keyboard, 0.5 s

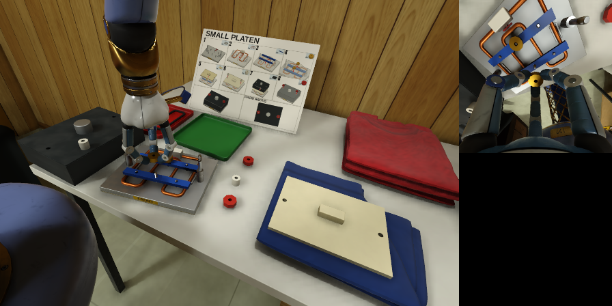R -146 320 405, 1 100 0, 19 0 -98, 19, tips 0 -18 146, 16 8 146, -15 8 146. Camera 416, 4 60 80, 100 -7 0

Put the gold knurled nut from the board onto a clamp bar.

> a2 f33 w1 x15
